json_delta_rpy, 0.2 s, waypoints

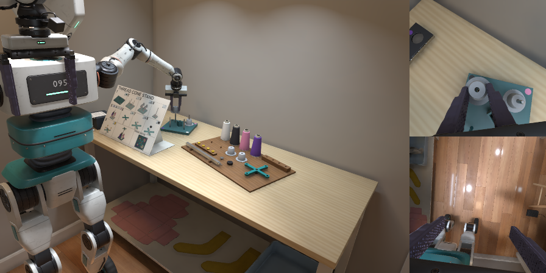R 410 -162 458, 0 0 -100, 0 -100 0, 128. L -113 828 115, -30 29 -91, 70 72 0, 35. Base. Camera 1166 -471 701, -57 72 -39, 77 64 6

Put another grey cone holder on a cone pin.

{"right": {"position": {"x": 0.0, "y": 0.1, "z": 0.0}}, "left": {"position": {"x": 1.9, "y": 0.1, "z": -1.5}, "rotation": {"roll": 0.0, "pitch": 0.4, "yaw": 0.0}, "grip": 0.00}, "base": {"forward": 0.2, "left": 0.0, "turn_left": 0.0}}
